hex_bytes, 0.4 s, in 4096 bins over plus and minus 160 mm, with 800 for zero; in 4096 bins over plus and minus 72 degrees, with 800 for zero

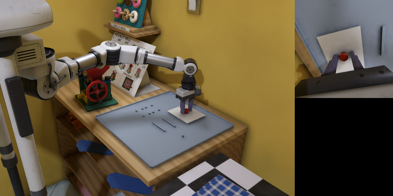R 193 663 1170, 0 100 0, -81 0 -59, 40. Base. Camera 693, 0 46 89, 100 -1 0

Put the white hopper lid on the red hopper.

8017FB811800800800FFF800800800
